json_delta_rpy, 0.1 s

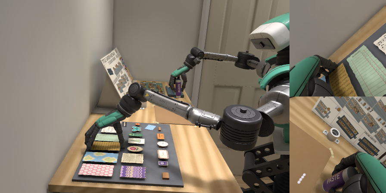R 559 -187 94, -9 -4 -100, 92 39 -10, 24, tips 15 26 124, 24 65 125, 6 64 125, -10 43 56, -22 42 51. L 631 452 24, -3 11 -99, -92 -39 -1, 96, tips 15 12 123, 21 -102 126, 4 -103 126, -12 -98 121, -28 -97 106. Base. Camera 220 1129 440, 36 -89 -28, -92 -39 6

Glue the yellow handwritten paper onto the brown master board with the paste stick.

{"right": {"grip": 0.09}, "left": {"position": {"x": 0.0, "y": -0.4, "z": 4.6}}}
